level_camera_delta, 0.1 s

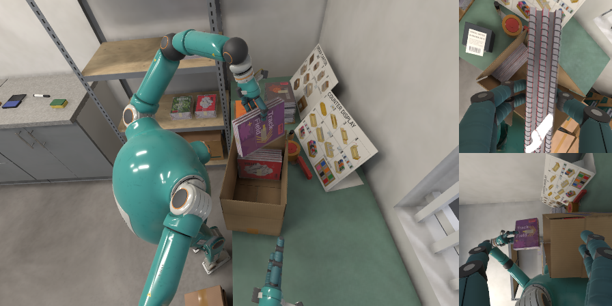R 77 674 189, 27 0 96, 0 100 0, 126, tips 0 -75 146, 12 74 146, -12 74 147. L 53 554 614, 28 96 -9, 53 -23 -82, 31, tips 0 29 145, 12 -19 146, -12 -19 146. Base. Camera 1015, -7 78 63, 100 9 0

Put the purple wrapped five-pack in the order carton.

R499500500500500500499t500500500i500500500m500500500 L500501487500502500485t500478492i500519493m500519493 B500500500
